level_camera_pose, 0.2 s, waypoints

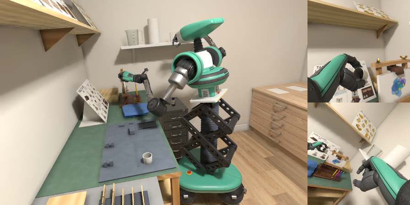R 183 71 1621, -50 87 8, -85 -50 15, 9, tips 15 29 125, 15 64 126, 7 43 74, -10 40 66, -22 39 60. L -269 292 1411, -58 48 65, 71 69 12, 36, tips 15 -20 125, 23 -71 125, 7 -72 125, -10 -43 56, -22 -42 51. Base. Camera 1315, -3 34 94, 100 8 0
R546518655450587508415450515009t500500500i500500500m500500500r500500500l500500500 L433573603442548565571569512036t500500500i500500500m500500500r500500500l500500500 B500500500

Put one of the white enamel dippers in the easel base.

Rr499500500l500499500 L443580610453571552583555500021t501489498i499504499m499506498l501500500
